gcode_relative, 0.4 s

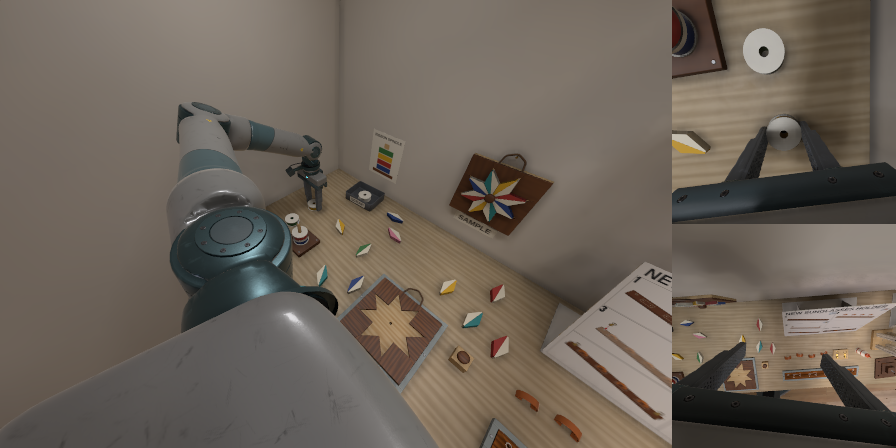R 723 -39 527, 0 0 -100, 0 -100 0, 128. L 380 748 17, -1 0 -100, -22 98 0, 54. Base. Head 60 46. Camera 95 73 658, 35 59 -73, 86 -50 0

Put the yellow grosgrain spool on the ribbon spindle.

T2 G91 G1 X-0.2 Y0.2 Z12.1 A-0.1 B0.0 C0.0 S50.9
